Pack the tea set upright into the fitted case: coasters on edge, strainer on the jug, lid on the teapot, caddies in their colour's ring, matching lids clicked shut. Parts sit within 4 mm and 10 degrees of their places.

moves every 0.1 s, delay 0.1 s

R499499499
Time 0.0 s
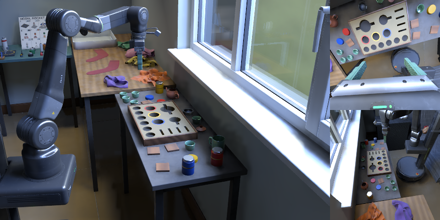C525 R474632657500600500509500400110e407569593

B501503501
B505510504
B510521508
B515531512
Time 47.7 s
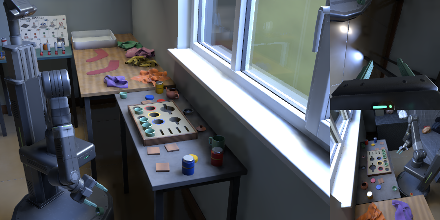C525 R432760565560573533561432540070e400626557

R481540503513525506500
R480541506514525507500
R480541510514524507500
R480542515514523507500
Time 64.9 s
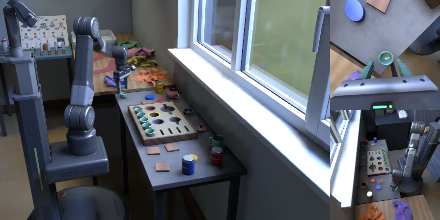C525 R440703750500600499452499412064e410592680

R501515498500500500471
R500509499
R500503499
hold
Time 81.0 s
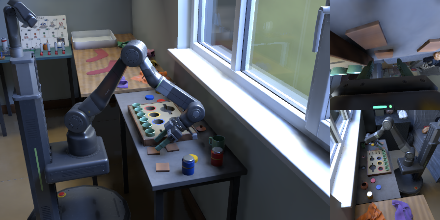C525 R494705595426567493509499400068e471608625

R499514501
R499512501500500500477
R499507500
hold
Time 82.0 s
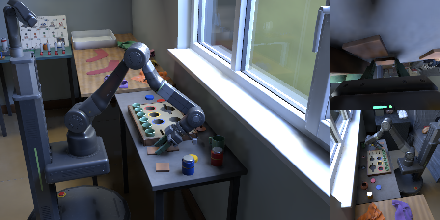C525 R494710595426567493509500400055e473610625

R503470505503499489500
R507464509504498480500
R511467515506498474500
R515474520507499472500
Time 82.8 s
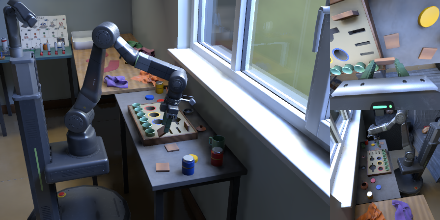C525 R506689611487599505518508402055e436588632

R522494532507498471500
R522497532508498471500
R522501532508498471500
R521504530507499473500
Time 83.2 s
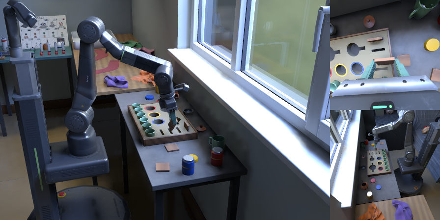C525 R516688625529594517525510404055e422584634

R515508522505499481500
R508510512502499490500
R503507505501500496500
hold
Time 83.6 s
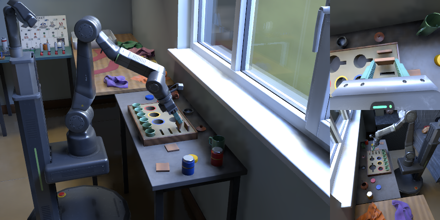C525 R521691631547586522527509404055e421584635

hold
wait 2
R500505500
R500509500
R500509500
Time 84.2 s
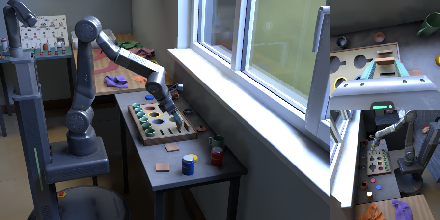C525 R521692631546586522527510404055e423584635

R500507500499500499500
R500505499499500498500
R501504499499500497500
R499505500499500491500
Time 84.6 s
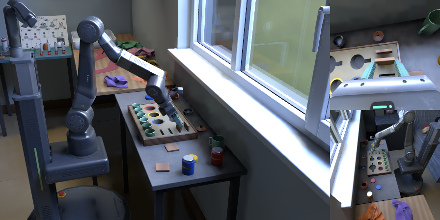C525 R521695631548585521527508404055e424585635

R495506501498500486500
R493509501498500487500
R495511501498500490500
R497511501
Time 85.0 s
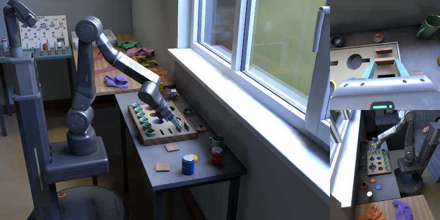C525 R520699632563576519528501404055e423584635

R498507500
R499504500
hold
hold
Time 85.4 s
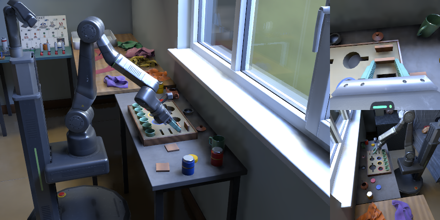C525 R519702632565574519528500404055e424585634

R499501500499500500510
hold
hold
hold
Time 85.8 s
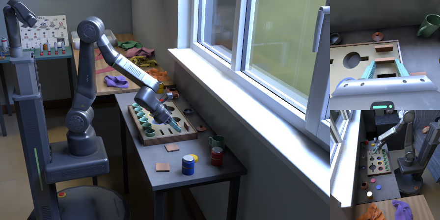C525 R519702632565574519528499404061e424585634

hold
hold
hold
hold
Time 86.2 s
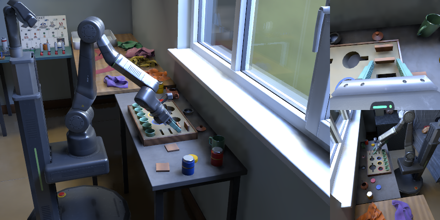C525 R519702632565574518528499404065e424585634

R499490500
R499480499500499501500
R497471492495496504500
R494467482490492507500
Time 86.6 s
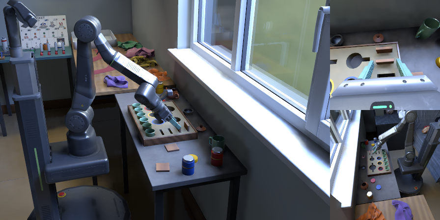C525 R519694630562576518531497405065e418583635

R491474474485489510500
R490487468481487513503
R490496465480485515500
R489500464480485515500
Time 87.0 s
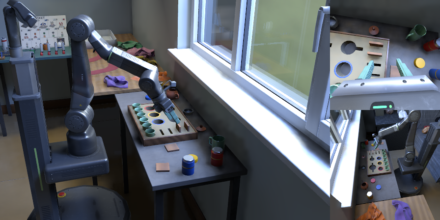C525 R515687617544589507551481416065e414583634

R489502463479485515500
R489503464479484515500
R489506464480485515500
R490507463480485515500
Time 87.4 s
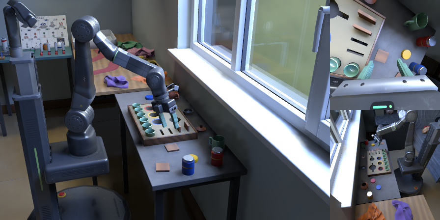C525 R510688601524596486573472438068e421584633

R490508464479485515500
R490508464479484515500
R490510465480484515500
R491512465480485515500
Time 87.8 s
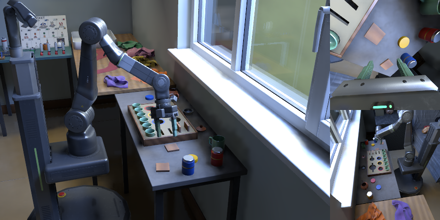C525 R506692584509591460591476466068e429586632

R492513466479485515500
R492515468479485515500
R492518472480485514500
R494520476481486513500
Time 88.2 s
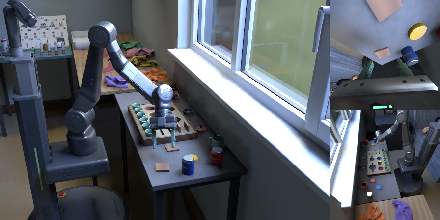C525 R503698570503576435599491493068e440590628

R497518485487490509500
R498515493493494505500
R498508498497497502500
hold
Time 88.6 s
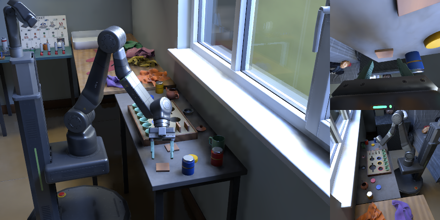C525 R502705566503567426600500504068e448593625

hold
R500499500
hold
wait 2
R499506500
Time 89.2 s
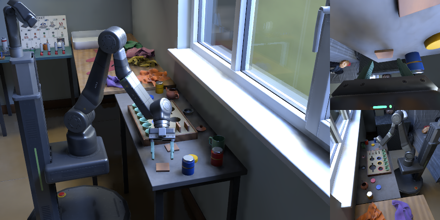C525 R502705565503567426600500504068e448593625

R500513500499499500500
R500514500
R500511500500500500477
R499507500
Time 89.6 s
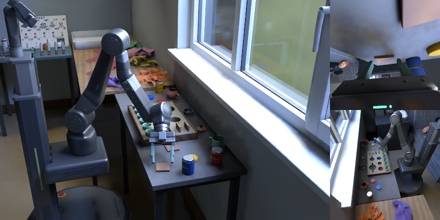C525 R502710565504567425600500505068e453596624

R499503500
hold
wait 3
R500490501
R500481503501501499500
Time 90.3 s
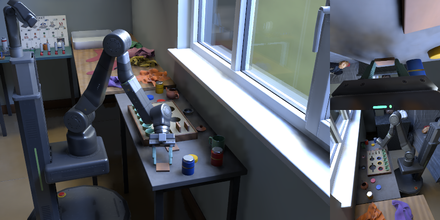C525 R502711565503567426600500505055e452596624

R500475515507507495500
R501474528514514491500
R502478534518517488500
R502485534520518487500
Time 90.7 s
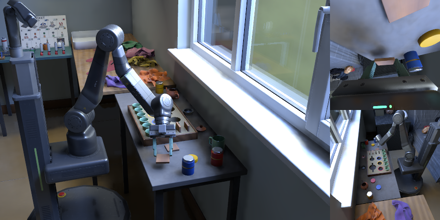C525 R503700573501576436599491490055e441590630

R503489534521519487500
R504490534521519487500
R504490535520519487500
R504490535520519487500
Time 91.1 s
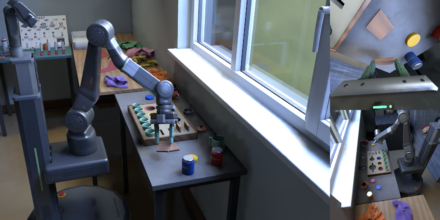C525 R504696588503592462589480459055e431586632

R504491535521519487500
R505492535521519487500
R505491535521519487500
R505492535521519487500
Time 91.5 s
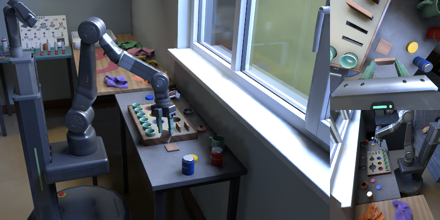C525 R507692604515598489568482429055e422584633

R506493535520519487500
R507494534520519487500
R506496534520519487500
R505500532519517488500
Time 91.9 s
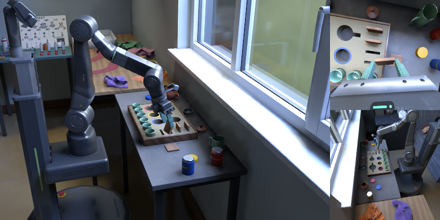C525 R509689619534593512542496409055e414583634

R504504524514512492500
R503508514508507496500
R501506506503503498500
R500502502
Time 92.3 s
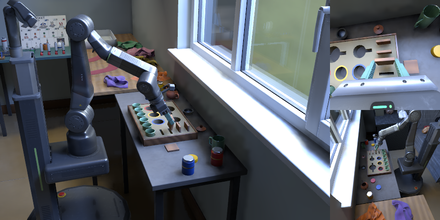C525 R511691628546586522527509404055e413583635

hold
R499500500
hold
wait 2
R500504499
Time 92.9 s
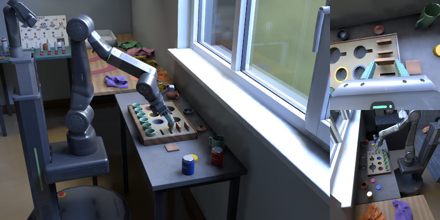C525 R511691629547586522527509404055e413583635

R500508499
R499509500
R499507500
R501505499500500499500
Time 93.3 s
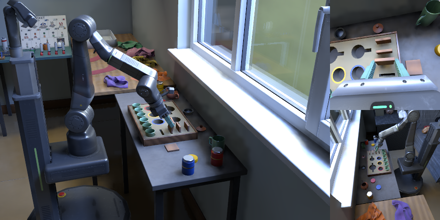C525 R511695628547586522528509404055e415583634

R502504498500500497500
R499506499499500491500
R495506501497500486500
R494509501497500487500
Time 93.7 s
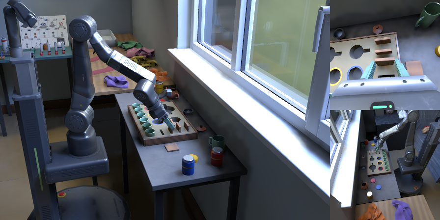C525 R510697628557579520528504404055e415583634

R495512501498500490500
R497511501
R498507500
R499504500500500500500
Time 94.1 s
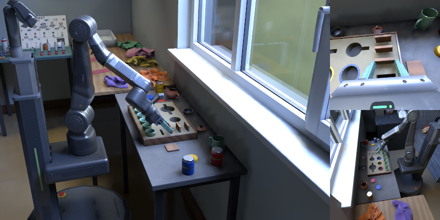C525 R509701629564574519528500404055e416583634

hold
hold
R499501500500500501510
hold
hold
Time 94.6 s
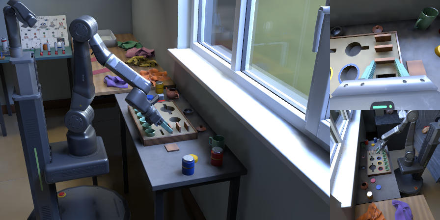C525 R509702629565574519528500404055e417583634

hold
hold
hold
hold
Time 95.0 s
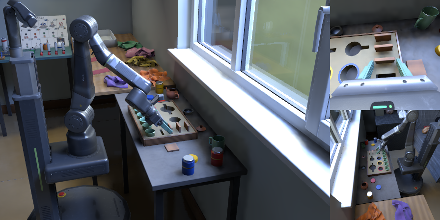C525 R509702628564574519528500404065e417583634

hold
hold
hold
R500490500
R500480500500501501500
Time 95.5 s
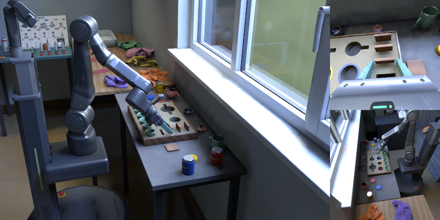C525 R509702628564574519528500404065e415583634

R500473496504505506500
R501470490507509511500
R501479485509514516500
R501492483511517520503
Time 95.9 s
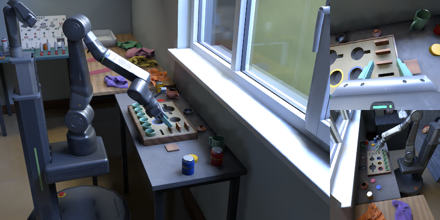C525 R509690626557580519519509402065e408582635

R502501482512518522500
R502504482512518522500
R501506483512518522500
R501507485512517521500
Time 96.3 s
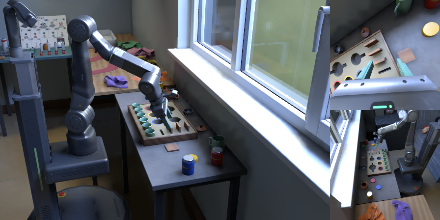C525 R510690618533592522486528405068e421584632

R501508486512517521500
R500508486512517522500
R500508486512517522500
R501508487512518521500
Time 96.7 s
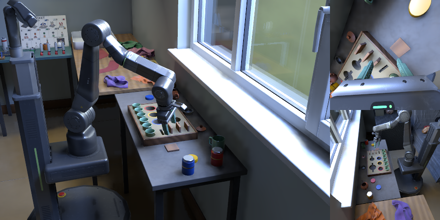C525 R511694611509594533451533419068e437589625

R501509488512518521500
R501509489512517521500
R501509489512517521500
R501509489512517522500
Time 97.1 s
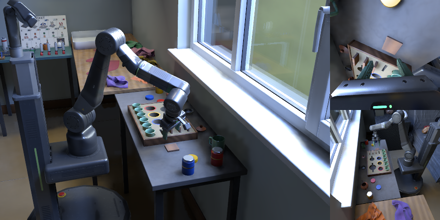C525 R511698606490586550422525442068e452597615

R501509490512517521500
R502510490511517520500
R501510492509513516500
R501510494506507509500
